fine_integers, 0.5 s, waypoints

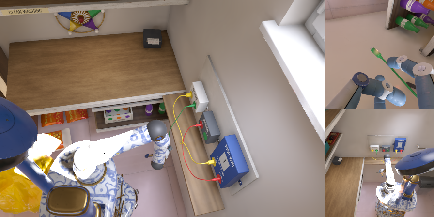R 304 -395 657, 67 -21 -71, 68 -21 71, 34, tips 0 28 103, 20 11 146, -20 11 147. Base. Camera -361 -219 2236, 51 -9 -85, 2 -99 11
30424,-39485,65743,19705,14444,5976,3354,0,2838,10262,2002,1098,14617,-2005,1149,14672,0,0,0

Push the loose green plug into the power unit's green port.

33640,-41130,62018,19784,14545,5574,3402,0,2826,10288,1991,1101,14622,-2061,1143,14600,2,8,-1
